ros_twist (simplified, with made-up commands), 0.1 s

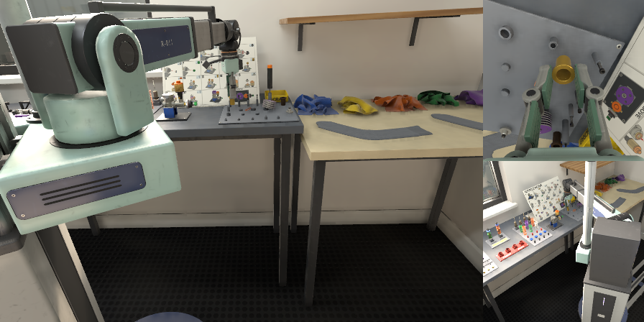R 524 471 921, 1 0 -100, 18 98 0, 25. Base. Camera 68 -543 1161, 39 81 -44, 89 -45 -5

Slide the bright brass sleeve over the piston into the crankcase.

twist: {linear: {x: -0.182, y: 0.080, z: 0.154}, angular: {x: -0.04, y: 0.02, z: -0.23}}
gripper: {position: 0.000}
cmd_vel: {linear: {x: 0.000, y: 0.000}, angular: {z: 0.00}}
